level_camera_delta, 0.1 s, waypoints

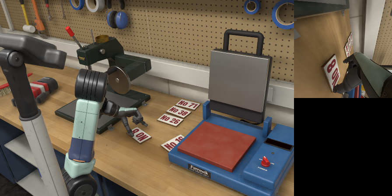R -134 828 1203, 51 74 -43, 64 0 77, 58, tips 15 -4 124, 15 94 127, 6 44 74, -10 40 66, -21 39 60. Camera 1764, -6 48 87, 99 11 0

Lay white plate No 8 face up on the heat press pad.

R495515495500500500499t500500500i500504498m500500500r500500499l500500499
